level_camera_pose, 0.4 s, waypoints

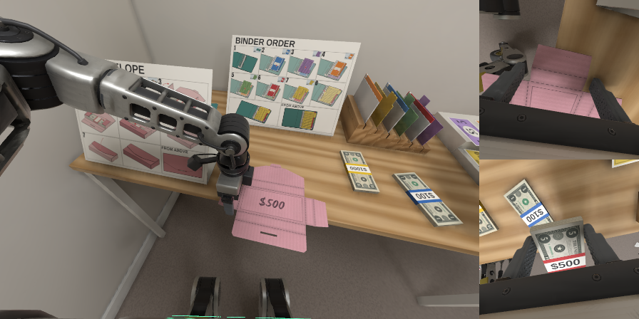R 570 252 214, 0 100 1, 97 0 -24, 66. L -14 407 231, 0 100 0, 22 0 97, 92. Base. Camera 1199, 0 75 66, 100 0 0
R643563303500600501597500476066 L497602308500600500522500597092 B500500500

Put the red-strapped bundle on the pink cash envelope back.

R643563303500600500597500476056 L495570303500600500522500597092
